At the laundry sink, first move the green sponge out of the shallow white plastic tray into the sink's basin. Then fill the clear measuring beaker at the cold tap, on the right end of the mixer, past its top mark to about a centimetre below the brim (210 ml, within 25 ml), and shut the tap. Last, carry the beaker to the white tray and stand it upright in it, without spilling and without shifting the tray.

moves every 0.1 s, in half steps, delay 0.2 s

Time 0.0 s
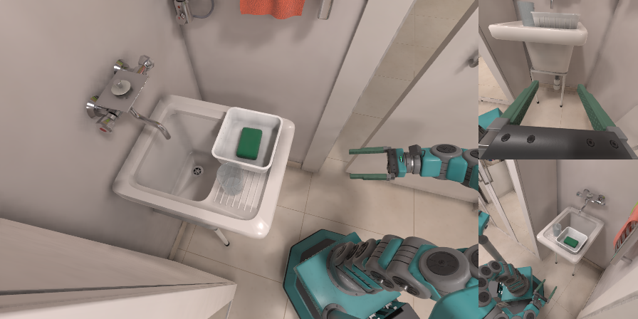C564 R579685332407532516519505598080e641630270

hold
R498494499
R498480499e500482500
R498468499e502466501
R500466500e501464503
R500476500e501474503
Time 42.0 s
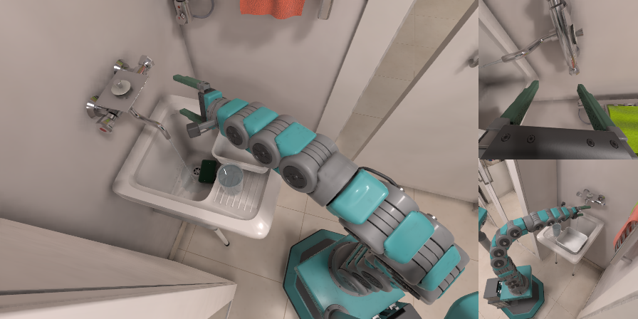C564 R454621356427528562503410544080e550601270

R430490571547492510500e458548617
R439492559535492510500
R445490546521496507500
R452496538509498503500
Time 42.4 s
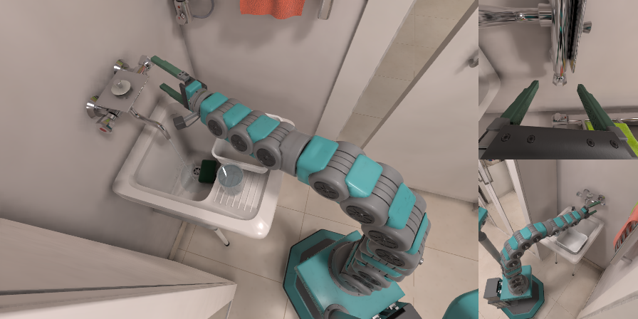C564 R436618375422494562510401503080e541610294

R460492528
R470496523502500501500
R483496511
R495500502
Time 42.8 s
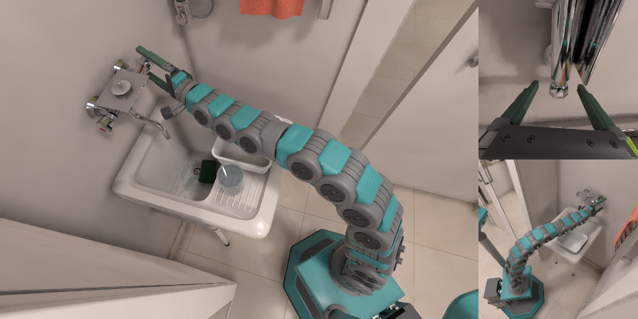C564 R426617383421488560512401496080e533617306

hold
hold
hold
hold
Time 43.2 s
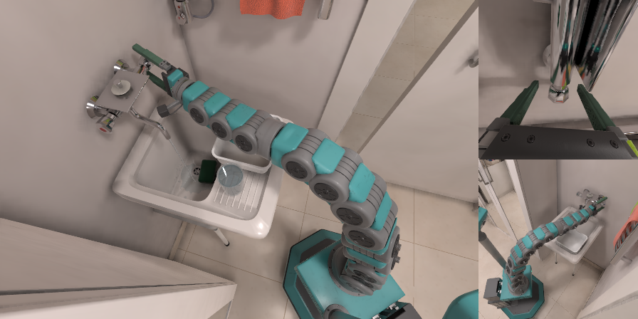C564 R425617384421488560512401496080e530618307

R503498499500500500460
R503498499500500500460
R504498501500500500460
hold
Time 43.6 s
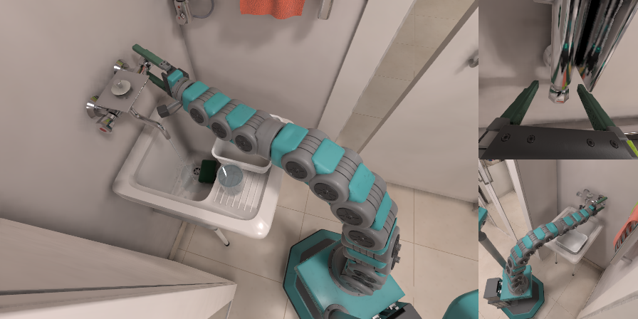C564 R424617384421488560512401496080e530618307

R503496499
hold
hold
R503498499500500500460
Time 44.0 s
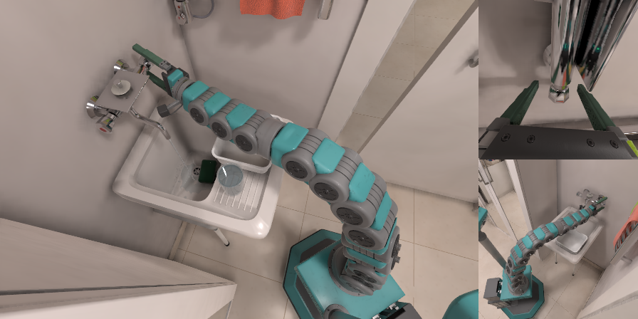C564 R424617384421488560512401496080e530618307

R503498499500500500460
R503498499500500500465
hold
hold
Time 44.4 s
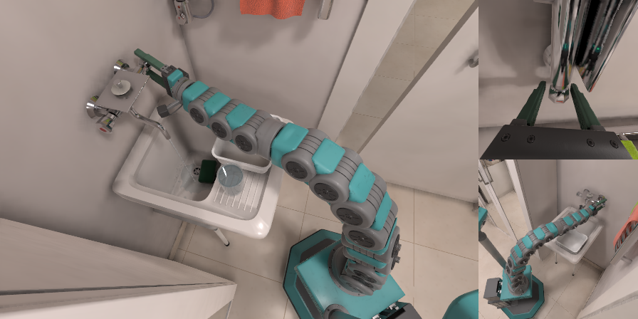C564 R424617384421488560512401496046e530618307

hold
R502500501
R502500501499500497500
R502502501497500490500
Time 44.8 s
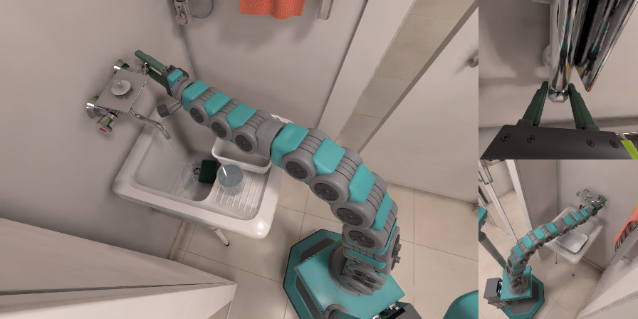C564 R425616384421488560512401496040e530618307

R502502501495500483500
R502504501493500478500
R502504501492500474500
R504504501491500471500
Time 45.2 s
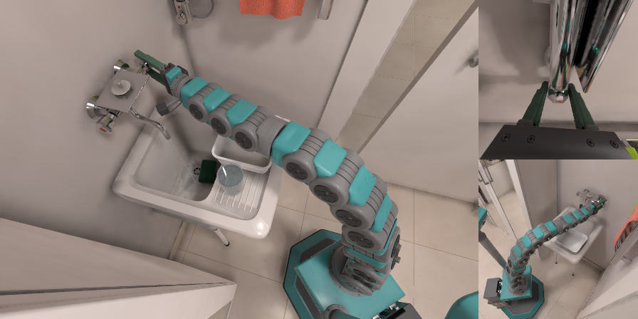C564 R424617384420497560503400499040e530616306

R504504501491500471500
R504504501491500471500
R504504501493502472500
R502504501492502474500
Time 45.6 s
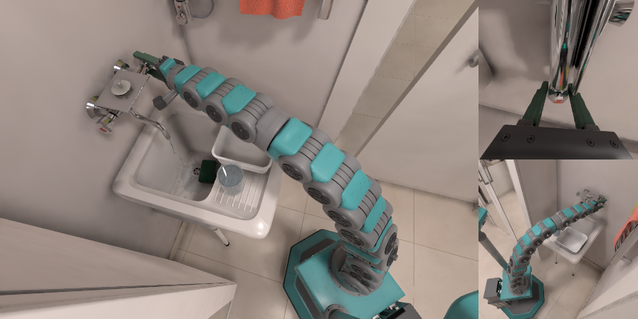C564 R425618384421516560484401505040e528613305

R502504501494500476500
R502502501494500481500
R504502501495500485500
hold
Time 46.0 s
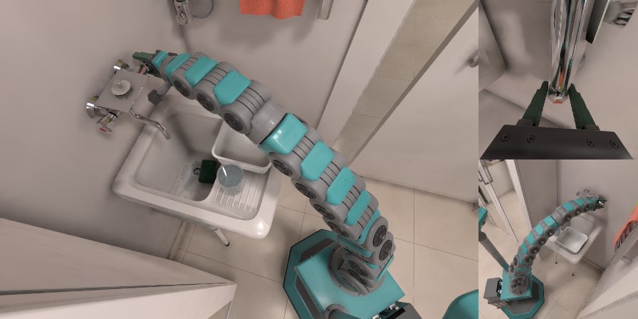C564 R425619384426533559466406510040e523613307

R504500501
hold
hold
hold
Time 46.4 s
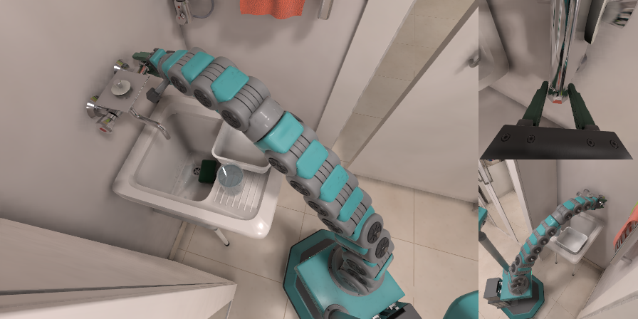C564 R425619384428538558461409512040e521614309

R504500501499500497540
hold
hold
hold
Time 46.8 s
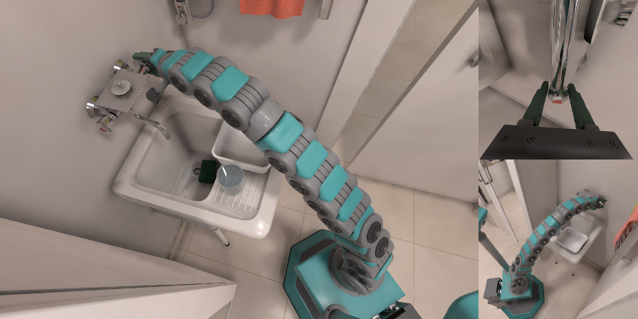C564 R425619384428538558461409512040e521614310

hold
hold
hold
hold
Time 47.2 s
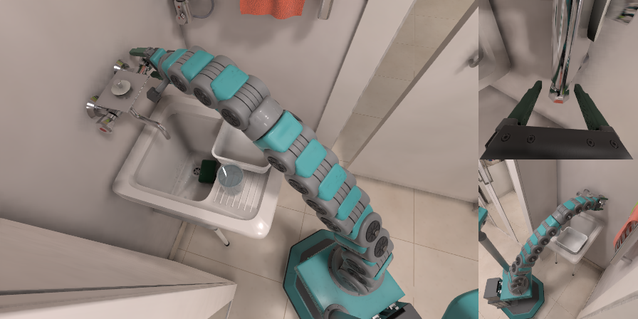C564 R425620385429540558460409513071e521615310

R506494496
R518488485
R535480472
R557472454498502499500
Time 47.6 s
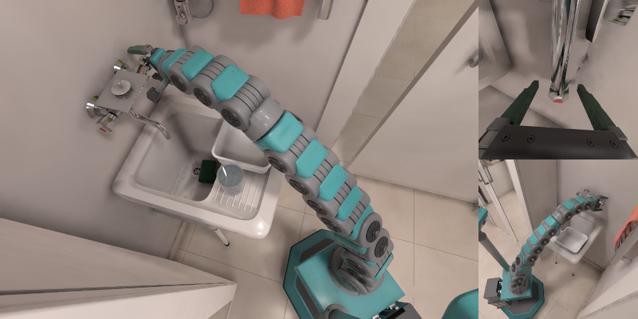C564 R426619384429540558460409513080e521614310

R573468439490504499500
R583474423477506500500
R588488415464508500500
R588502408452510498500
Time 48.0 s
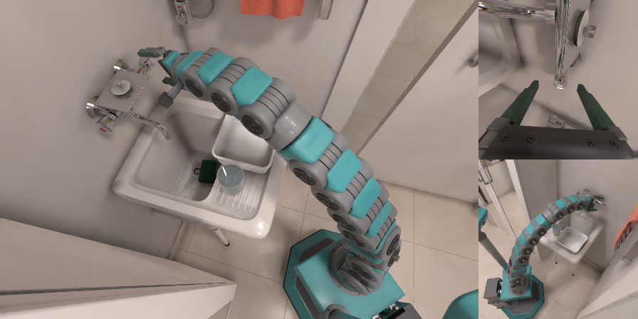C564 R438614372430542557461410518080e532605299

R585506405445512500500
R579514403441514500500
R577516402439514497500
R574524405439514497500
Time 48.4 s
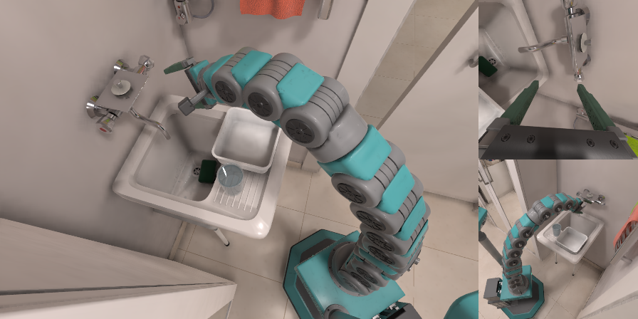C564 R457614352433559544465422551080e548595287

R572526407439514497500
R569528408437514497500
R561536411437514497500
R556550414440514496500
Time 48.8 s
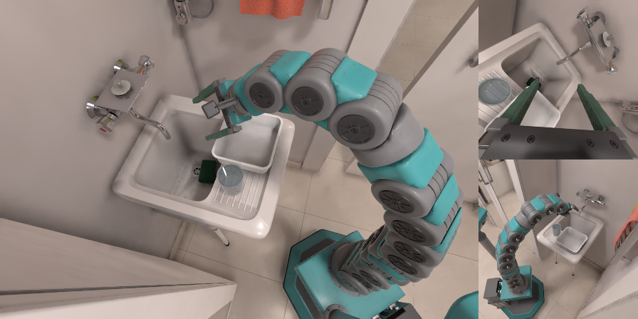C564 R472619331436574522473452583080e561591282

R549562422446516496500
R534574440459516496500
R520576461472514496500
R507560481484508497500e514514503
